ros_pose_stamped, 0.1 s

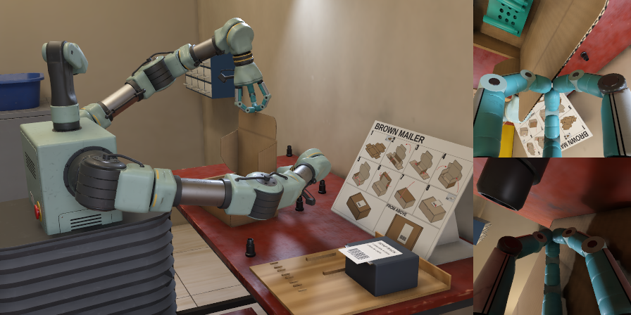R 634 67 53, -6 85 -53, -100 -4 4, 0, tips 0 -7 147, 7 4 147, -6 4 147. L 609 114 297, 21 -5 -98, 48 88 6, 3, tips 0 10 132, 8 -5 132, -8 -5 132. Base. Camera -215 -1323 604, 45 85 -26, 88 -47 -3
right_pose: {position: {x: 0.6335, y: 0.0669, z: 0.0528}, orientation: {x: -0.624, y: 0.613, z: 0.362, w: 0.322}}
right_gripper: {position: 0.0000}
right_thumb: {thumb_x: 0.0000, thumb_y: -0.0071, thumb_z: 0.1469}
right_index: {index_x: 0.0069, index_y: 0.0041, index_z: 0.1470}
right_middle: {middle_x: -0.0060, middle_y: 0.0042, middle_z: 0.1474}
left_pose: {position: {x: 0.6087, y: 0.1142, z: 0.2975}, orientation: {x: 0.248, y: 0.963, z: 0.002, w: 0.108}}
left_gripper: {position: 0.0034}
left_thumb: {thumb_x: 0.0000, thumb_y: 0.0098, thumb_z: 0.1324}
left_index: {index_x: 0.0080, index_y: -0.0052, index_z: 0.1324}
left_middle: {middle_x: -0.0084, middle_y: -0.0050, middle_z: 0.1325}
base: {forward: 0.0000, left: 0.0000, turn_left: 0.000}

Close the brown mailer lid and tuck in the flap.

right_pose: {position: {x: 0.6332, y: 0.0669, z: 0.0531}, orientation: {x: -0.624, y: 0.613, z: 0.362, w: 0.322}}
right_thumb: {thumb_x: 0.0000, thumb_y: -0.0029, thumb_z: 0.1448}
right_index: {index_x: 0.0016, index_y: 0.0004, index_z: 0.1438}
right_middle: {middle_x: 0.0002, middle_y: 0.0003, middle_z: 0.1442}
left_pose: {position: {x: 0.5942, y: 0.1138, z: 0.2895}, orientation: {x: 0.248, y: 0.963, z: 0.003, w: 0.108}}
left_gripper: {position: 0.0032}
left_thumb: {thumb_x: 0.0000, thumb_y: 0.0094, thumb_z: 0.1326}
left_index: {index_x: 0.0080, index_y: -0.0052, index_z: 0.1325}
left_middle: {middle_x: -0.0083, middle_y: -0.0049, middle_z: 0.1325}
